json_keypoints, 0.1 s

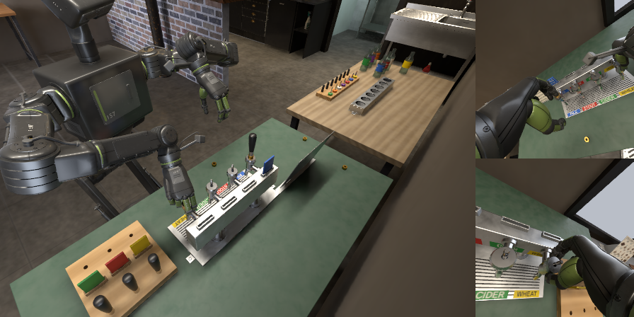R 477 -125 969, 0 1 -100, 82 -57 -1, 34, tips 15 22 125, 24 71 125, 6 71 125, -9 40 60, -20 39 54. L 414 124 1139, 0 -1 -100, -99 13 0, 51, tips 15 -14 124, 24 -80 126, 6 -79 125, -10 -40 66, -21 -39 60. Base. Camera 817 -447 1590, -34 64 -69, 87 49 3
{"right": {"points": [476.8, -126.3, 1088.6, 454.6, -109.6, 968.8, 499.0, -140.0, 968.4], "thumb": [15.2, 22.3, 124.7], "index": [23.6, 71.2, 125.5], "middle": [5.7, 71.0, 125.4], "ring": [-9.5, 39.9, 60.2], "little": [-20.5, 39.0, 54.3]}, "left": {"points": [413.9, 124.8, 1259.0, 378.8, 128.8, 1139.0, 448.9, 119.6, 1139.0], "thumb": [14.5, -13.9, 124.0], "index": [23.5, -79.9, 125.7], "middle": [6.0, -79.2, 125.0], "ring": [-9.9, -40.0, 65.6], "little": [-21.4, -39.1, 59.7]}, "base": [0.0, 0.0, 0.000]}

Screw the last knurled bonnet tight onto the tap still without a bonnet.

{"right": {"points": [477.8, -126.6, 1087.7, 468.5, -108.9, 967.8, 486.5, -143.2, 967.6], "thumb": [17.0, 40.5, 119.6], "index": [22.7, 62.5, 123.7], "middle": [6.4, 63.7, 123.4], "ring": [-9.6, 40.0, 58.6], "little": [-20.5, 39.5, 52.7]}, "left": {"points": [414.1, 125.0, 1259.0, 379.0, 128.8, 1139.0, 448.9, 119.7, 1139.1], "thumb": [14.6, -14.0, 124.1], "index": [24.0, -79.7, 125.7], "middle": [6.4, -79.5, 125.0], "ring": [-9.9, -39.9, 65.7], "little": [-21.2, -39.1, 59.8]}}
